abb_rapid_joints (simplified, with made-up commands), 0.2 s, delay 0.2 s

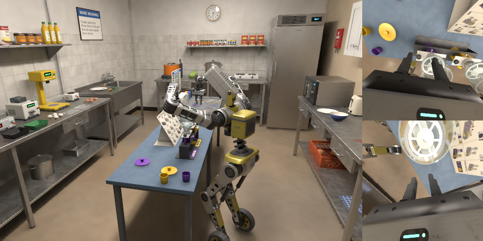R joints 128 30 -106 89 -57 95 129, 440 -130 352, 0 0 -100, 96 27 0, 30. L joints 132 52 -104 106 120 -101 -102, 381 230 348, -1 0 -100, 42 -91 0, 49. Torso joints 369. Base. Camera -827 1453 875, 65 -69 -32, -73 -68 -2
T_ROB_R: MoveAbsJ [128.4,30.3,-106.3,88.7,-57.5,95.2,129.4], v10, fine, tool0;
T_ROB_R: g_MoveTo 29.6;
T_ROB_L: MoveAbsJ [131.6,52.1,-104.4,105.9,119.7,-101.5,-101.8], v10, fine, tool0;
T_ROB_L: g_MoveTo 49.5;
Set_torso [368.7];
Set_base [0.0,0.0,0.0];

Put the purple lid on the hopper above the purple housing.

T_ROB_L: MoveAbsJ [124.4,62.1,-109.9,100.4,107.4,-97.9,-116.9], v400, fine, tool0;
T_ROB_L: g_MoveTo 51.7;
